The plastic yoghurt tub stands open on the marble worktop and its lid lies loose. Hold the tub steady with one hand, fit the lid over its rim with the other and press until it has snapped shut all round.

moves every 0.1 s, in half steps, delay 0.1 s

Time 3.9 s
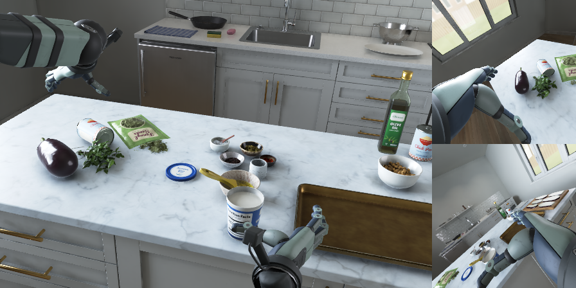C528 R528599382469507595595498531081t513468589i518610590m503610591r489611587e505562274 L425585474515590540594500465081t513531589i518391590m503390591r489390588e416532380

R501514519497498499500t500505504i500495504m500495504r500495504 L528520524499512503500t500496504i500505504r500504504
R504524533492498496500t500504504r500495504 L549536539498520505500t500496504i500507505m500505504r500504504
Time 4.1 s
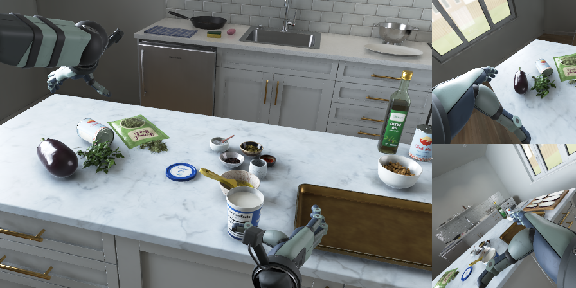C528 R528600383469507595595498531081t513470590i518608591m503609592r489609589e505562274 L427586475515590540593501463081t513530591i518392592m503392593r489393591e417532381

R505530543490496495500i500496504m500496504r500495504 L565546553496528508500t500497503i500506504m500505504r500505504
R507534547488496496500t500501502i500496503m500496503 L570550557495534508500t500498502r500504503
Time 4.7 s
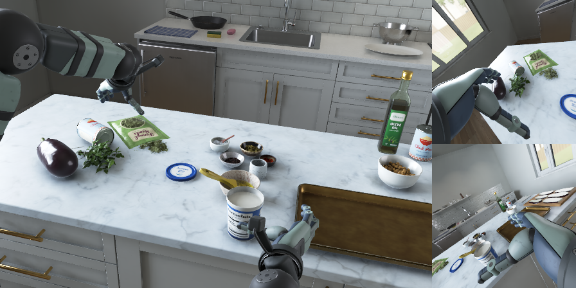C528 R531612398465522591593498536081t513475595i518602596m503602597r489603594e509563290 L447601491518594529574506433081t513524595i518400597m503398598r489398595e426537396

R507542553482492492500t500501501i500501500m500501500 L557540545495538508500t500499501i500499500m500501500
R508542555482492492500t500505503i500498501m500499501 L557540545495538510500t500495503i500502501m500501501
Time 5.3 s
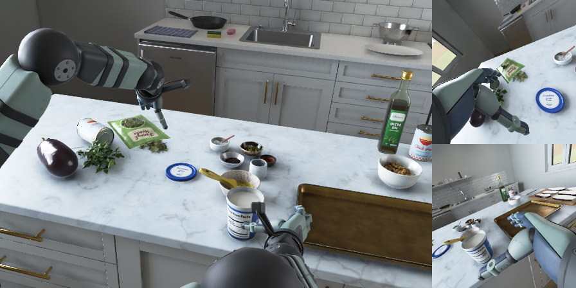C528 R534626415460542582590498544081t513477596i518602597m503602598r489603594e509567310 L466615505517597516540508409081t513522597i518400597m503399598r489398595e433547412

R500544551485494493500m500501500 L550562537495538510500
R497544550485494495500 L546570532497538510500
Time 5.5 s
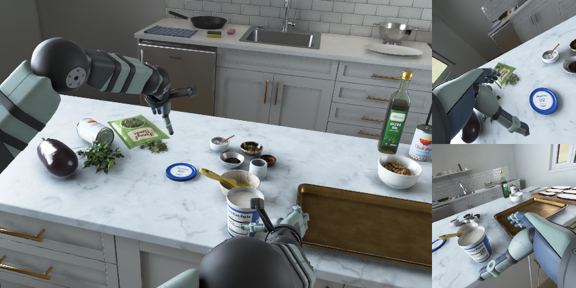C528 R535631421460548578589499546081t513477596i518602597m503602598r489603594e508569317 L471621509515598512526507404081t513522596i518399597m503398598r489398595e435552418

R494544547487496494500 L541580530496538508500
R490542542492498495500 L534588523496536508500
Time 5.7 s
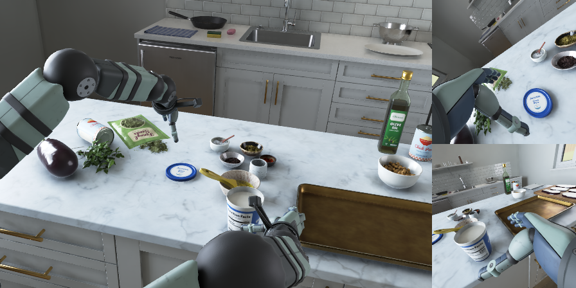C528 R534636426459553574587500549081t513477596i518602597m503603598r489603594e507573323 L476629513513599508512507401081t513522596i518399597m503398598r489398595e437558423

R488540536495498498500 L526596518496532508500
R489532528 L516586509498524505500
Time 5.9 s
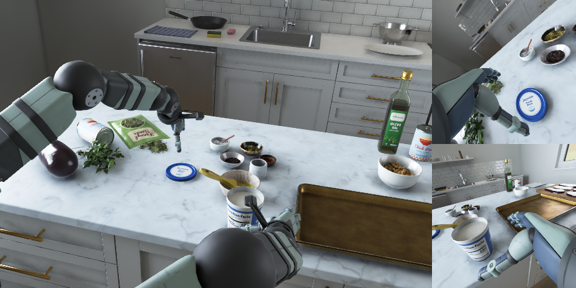C528 R533640431459555572587500549081t513477596i518602597m503603598r489603594e506576328 L480639516511599505499505400081t513522596i518399597m503398599r489398595e438564428

R490526519 L508570504499516503500
R493516509 L501542497
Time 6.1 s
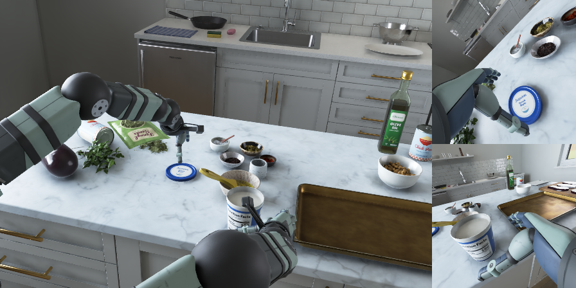C528 R532644434458556572587500550081t513477596i518602597m503603598r489603594e505580332 L482648517509600503491504400081t513522596i518399597m503398599r489398595e439571432

R496504501 L499518496500502500500
hold
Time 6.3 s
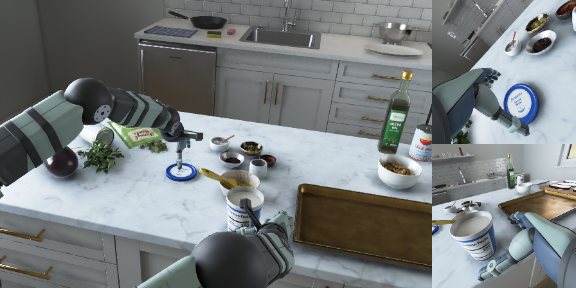C528 R532645435459556572587500550081t513477596i518602597m503603598r489603594e505582333 L482652517509600503489504401081t513522596i518399597m503398599r489398595e440574434

L499496496
hold
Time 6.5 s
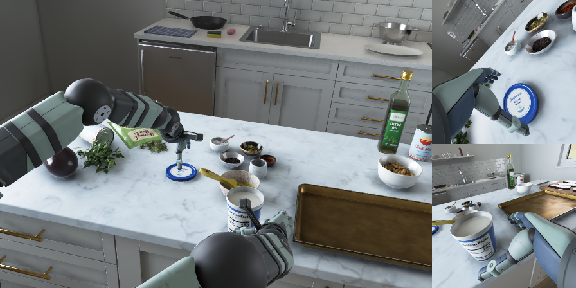C528 R532645435459556572587500550081t513477596i518602597m503603598r489603594e505582333 L482652517509600503489504401081t513522596i518399597m503398599r489398595e440575434

hold
L499496496
R498496494 L498494494
hold
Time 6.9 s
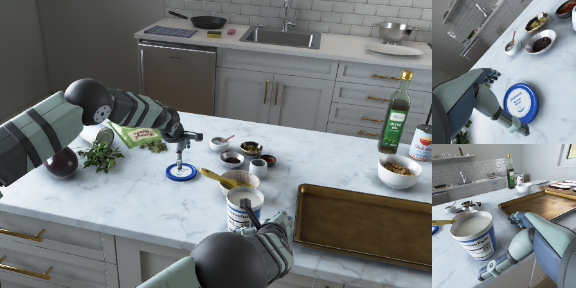C528 R532645435459556572587500550081t513477596i518602597m503603598r489603594e505582333 L482652517509600503489504401081t513522596i518399597m503398599r489398595e440575434

hold
hold
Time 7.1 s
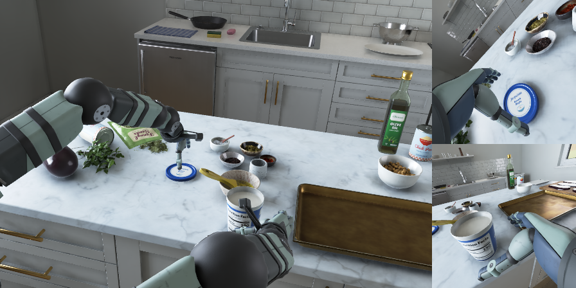C528 R532645435459556572587500550081t513477596i518602597m503603598r489603594e505582333 L482652517509600503489504401081t513522596i518399597m503398599r489398595e440574434

R497500499i500498501m500499500r500499500 L499500496
R493510509t500504503i500494504m500495503r500496503 L499512498
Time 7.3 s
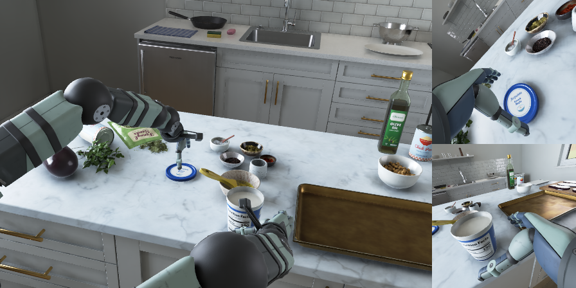C528 R532645435459556572587500550081t513477596i518602597m503603598r489603594e505582333 L482652517509600503489504401081t513522596i518399597m503398599r489398595e440574434

R486520520t500505503i500495503m500494503r500495503 L497526499
R480528533m500496503r500496503 L497538499
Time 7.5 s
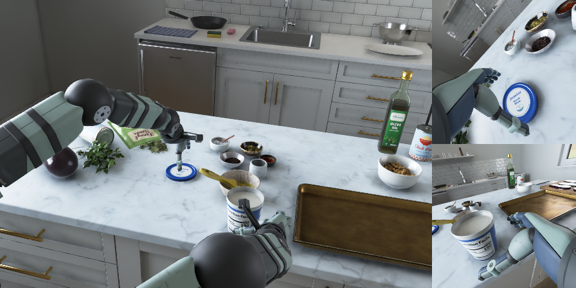C528 R531647436459556572587500550081t513478597i518599599m503600599r489601596e505583334 L482653517509600503489504401081t513522596i518399597m503398599r489398595e440575434

R477534541 L497544499
R475534541i500499500r500499501 L497542499
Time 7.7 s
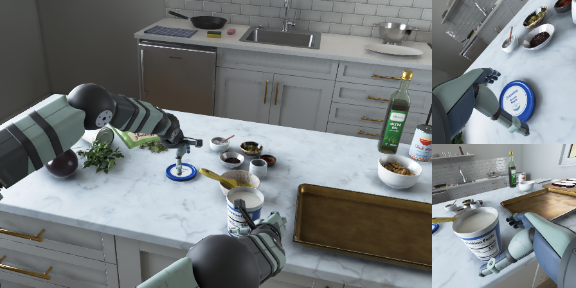C528 R529650440459556572587500550081t513481599i518597600m503598601r490598597e503586337 L481658517509600503489504401081t513522596i518399597m503398599r489398595e440577435

R479530536t500503501i500496502m500498500 L499534496501500502500
R484522525t500497499i501500500m500499500 L499524496
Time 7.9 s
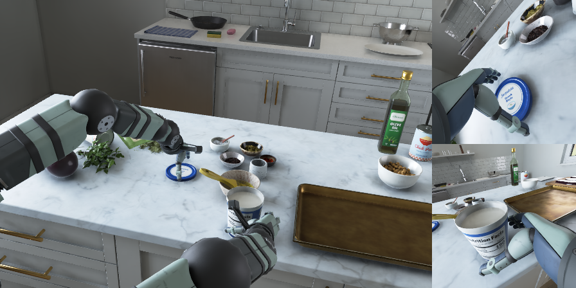C528 R527654445458556572587500550081t513482599i518596600m503597601r490598598e502591341 L481662517509600503489504401081t513522596i518399597m503398599r489398595e441581436

R487516516t499500500i500501500 L498516494
R494508507t500499500m500501500 L498508494
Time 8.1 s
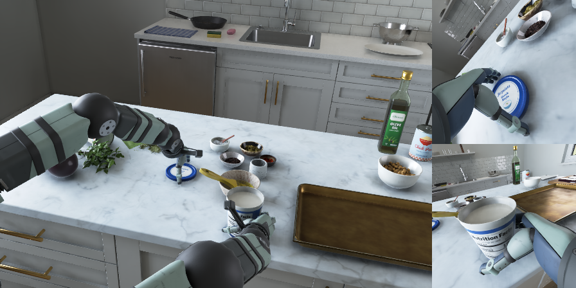C528 R525656448459556572587500550081t513482599i518595601m503596601r490598598e500595343 L481665517508600503489504401081t513522596i518399597m503398599r489398595e442583436

hold
hold
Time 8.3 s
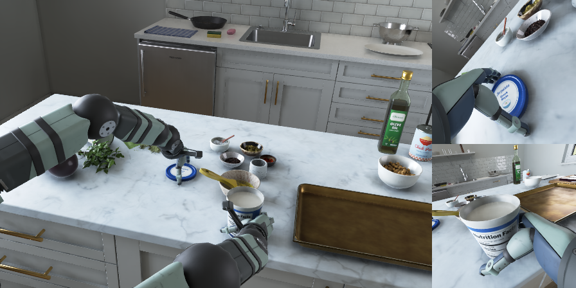C528 R525657449459556572587500550081t513482599i518597600m503597601r490598598e499596344 L481665517508600503489504401081t513522596i518399597m503398598r489398595e442583436

hold
Rt500502501i500497502m500498501r500498501 L499500496t500498501i500501501m500503501r500502501
Rt500505503i500493504m500495503r500494503 L499496496t500495503i500505503m500506503r500505503
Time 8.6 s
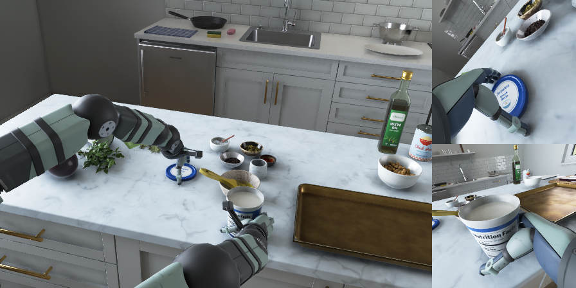C528 R525657449459556572587500550081t513482599i518597600m503597601r490598598e499597344 L481665517508600503489504401081t513522596i518399597m503398598r489398595e441584436

Rt500505503i500493504 L499494496
Rt500505502i500492503m500495502r500495503 L499494496i500505503m500505503r500505503
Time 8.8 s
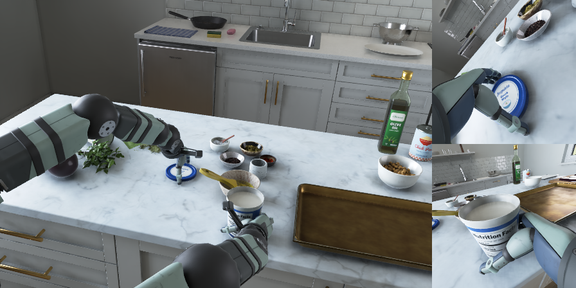C528 R525657449459556572587500550081t513484601i518593603m503594603r490594600e499597344 L481665517508600503489503401081t512521597i518402599m503401600r489401597e441583436

Rt500506503i500498501m500495502r500496502 Li500504503m500505503r500504503
Rt500506502m500495501r500496501 Lm500505503r500504503
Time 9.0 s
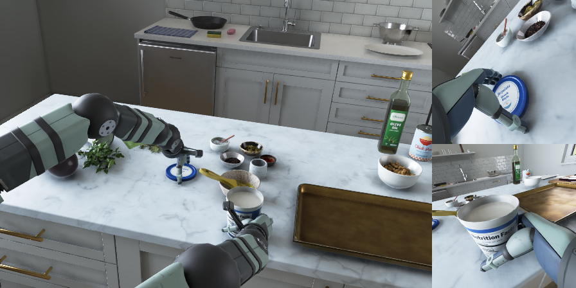C528 R525657449459556572587500550081t513487602i517589604m503591604r490592601e499597344 L482664517508600503489504401081t512519598i518404600m503403601r490404599e441583436

R497496497499500498500i500502499m500496501r500495500 Lt500497502i500504503m500505503r500503502
Rt500503501m500495500r500495500 Lt500497502
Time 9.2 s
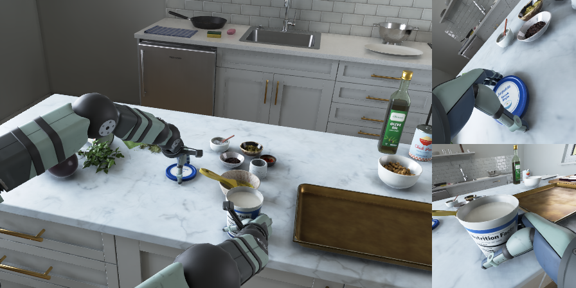C528 R525657449459556572587500550081t513491604i518591604m503588605r490589602e499597344 L482664517508600503489504401081t513518599i518406602m503404603r490406600e441583436

Rm500494500r500495500 Lt500496502
Rt500497499m500495500r500494500 Lt500495502r500501500
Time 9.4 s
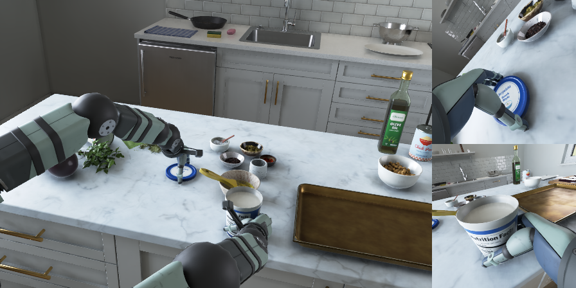C528 R525657449459556572587500550081t513492604i517589604m503585605r490585602e499596344 L482664517508600503489504401081t513517600i518408603m503404603r490407601e442583436

Rm500494500r500494500 Li500503501m500505501
Rm500494500r500495500 Lt500494502i500506502m500506501r500507501
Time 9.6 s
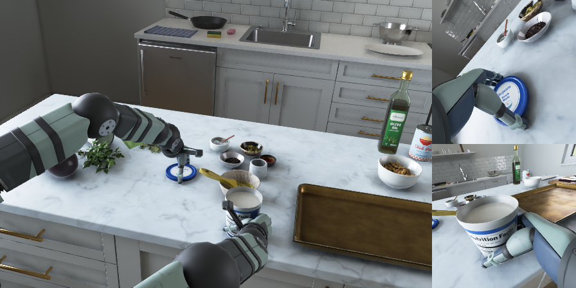C528 R525657449459556572587500550081t513491604i517589604m503582605r490582602e499596344 L482664517508600503489504401081t513516600i518408603m503405604r490408601e442583436

Rm500495500r500494500 L499498496r500507501
Rt500502501i501498501m500500501r500499500 L497478497t500494502
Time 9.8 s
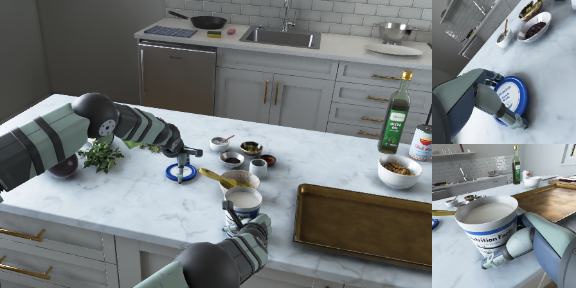C528 R525657449459556572587500550081t513489603i517588605m503579605r490579602e499596344 L482664517508600503489504401081t513515601i518410604m503406604r490411601e442583436

Rt500506502i500496501m500499500 L499452496500502500500r500502501
Ri500497501 L500418494500510500500
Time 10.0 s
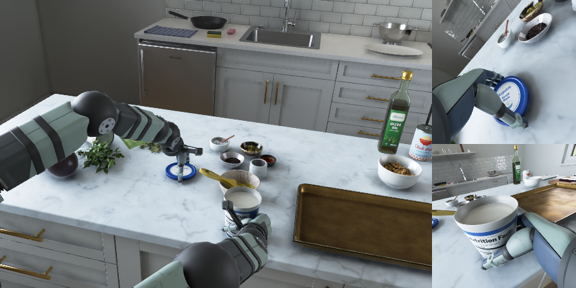C528 R525657449459556572587500550081t513489603i518586605m503579605r490577602e499596344 L481662517508600503489504401081t513514601i518410604m503409604r489412601e441582436

Rt500507502m500497500 L502398489500520500500
Ri500498501m500495500r500499500 L509392479500530500500t498497501e481440484
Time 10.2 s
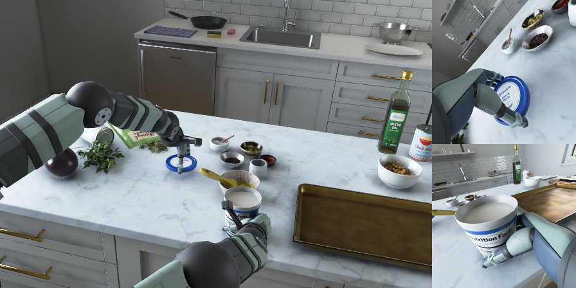C528 R525657449459556572587500550078t513492604i517585606m503580605r490578602e499596344 L482653517508600502485504401081t514514602i518410604m503409604r489411602e440576435

Ri500496501 L518400468500536500500
Rr500498500 L526416454500540500500t498497500r501502501
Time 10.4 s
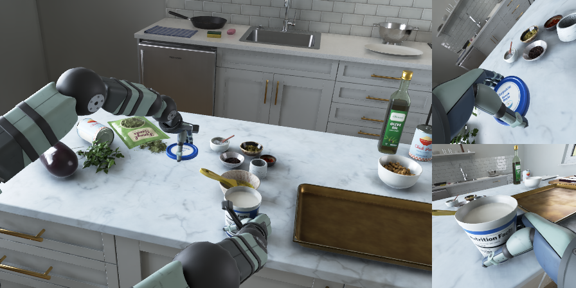C528 R525657449459556572587500550077t513492604i517585606m503579605r490578602e499596344 L483642515508600501473504404081t513514601i518410604m503409604r489411602e438569433

L532432443500540500500t498498500i500503501
L538452435500540500500m500501500r501501500
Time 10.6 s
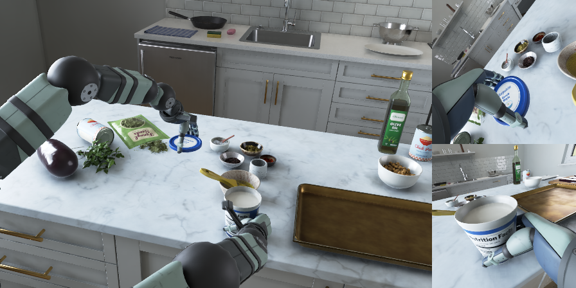C528 R525657449459556572587500550076t513493604i517583606m503579605r490577602e499596344 L486634510508600500460504409081t513514601i518410604m503409604r489411602e435563430

L540466430500540500500t500497501i500504502
L539480428497540499500t500496501
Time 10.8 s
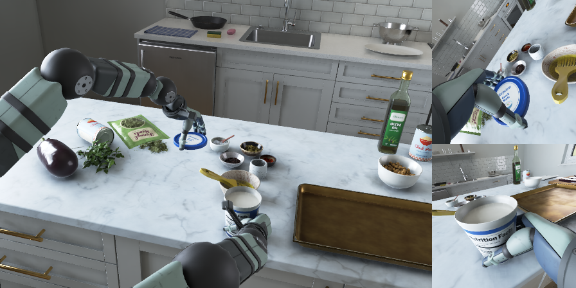C528 R525657449459556572587500550076t512493604i517583606m503579605r490576602e499596344 L490629503508600499447504415081t512515601i518410604m503409604r490411602e434559427

L541490427499540498500i499505502m500502501r500502501
L540496430500540500500i499504501
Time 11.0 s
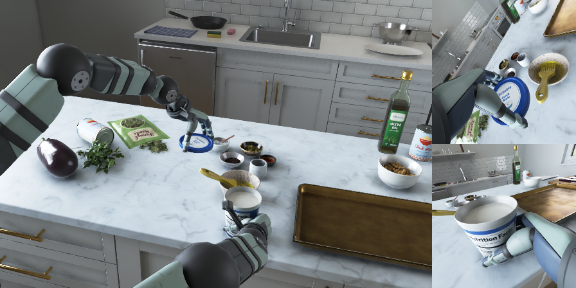C528 R525657449459556572587500550076t512493604i517583606m503578605r490576602e499596344 L494628496508600497435503424081t512514601i518411604m503409604r490411602e434556425

L539498428500540500500
L541496427500540500500
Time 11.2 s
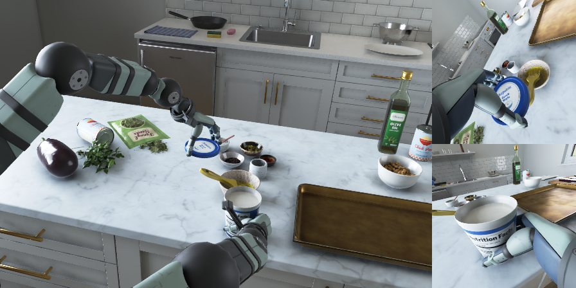C528 R525657449459556572587500550076t512493604i517583606m503578605r490576602e499596344 L498628489508600496425503434081t513514601i518410604m503409605r489411602e434555423

L543498426500540500500
L542498424500538500500
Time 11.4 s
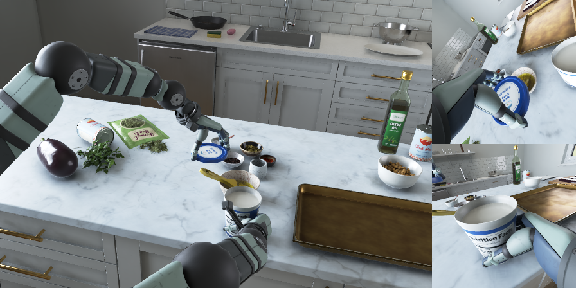C528 R525657449459556572587500550076t512493604i517583606m503578605r490576602e499596344 L503627481507600496416504446081t513514601i518410604m503409605r489411602e435554422

L543500422500538500500
L548498416500540500500
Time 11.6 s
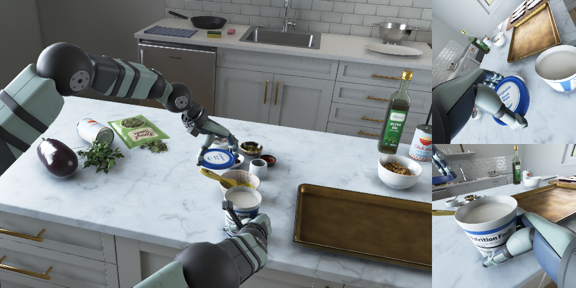C528 R525657449459556572587500550076t512493604i517583606m503578605r490576602e499596344 L508627473506600495409504458081t513514601i518410604m503409605r489411602e436554421

L549498413498540501500
L550500411498536501500
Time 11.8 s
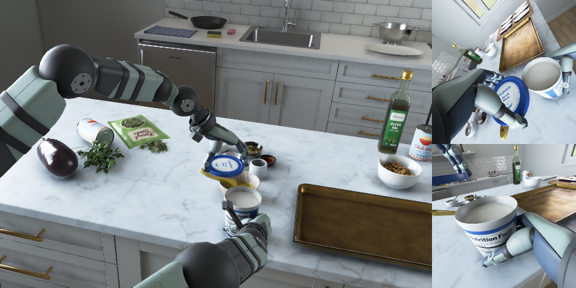C528 R525657449459556572587500550076t512493604i517583606m503578605r490576602e499596344 L513628465505600494404503472081t513514601i518410604m503409605r489411602e437555419

L547506414500532500500
L537514433499522498500
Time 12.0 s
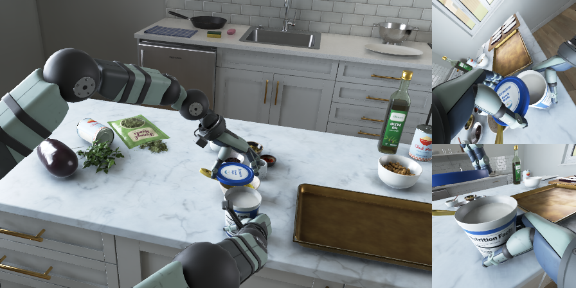C528 R525657449459556572587500550076t512493604i517583606m503578605r490576602e499596344 L518628456504600492401503484081t513514601i518410604m503409605r489411602e439556418

L524518455499510498500
L509514479
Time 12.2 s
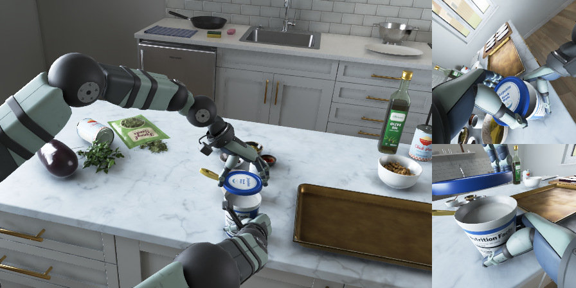C528 R525657449459556572587500550075t512493604i517583606m503578605r490576602e499596345 L522630450504600492400503491081t513514601i518410604m503409605r489411602e442557416

hold
hold
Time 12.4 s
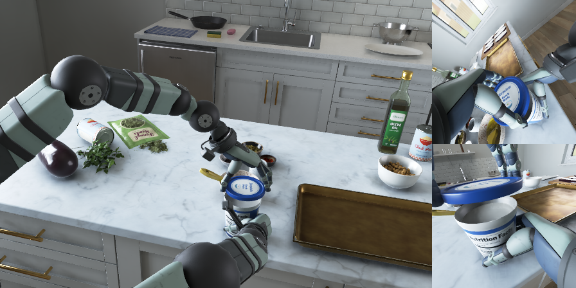C528 R525657449459556572587500550075t512493604i517583606m503578605r490576602e499596344 L523631448504600492400503491081t513514601i518410604m503409605r489411602e443558415

hold
hold
L499506498500500506500
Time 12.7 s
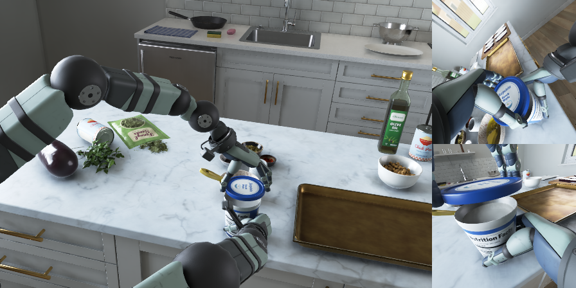C528 R525657449459556572587500550075t512493604i517583606m503578605r490576602e499596344 L523631448504600492400503491081t513514601i518410604m503409605r489411602e443558415

L500514500502500512500
L502518499502500510500
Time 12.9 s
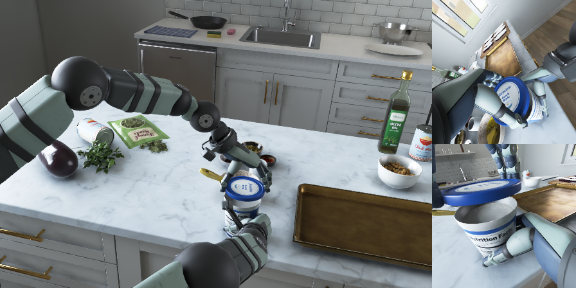C528 R525657449459556572587500550075t512493604i517583606m503578605r490576602e499596344 L523632449501600492400501491081t513514601i518410604m503409605r489411602e443559415

L499516498500500506500
L499510498
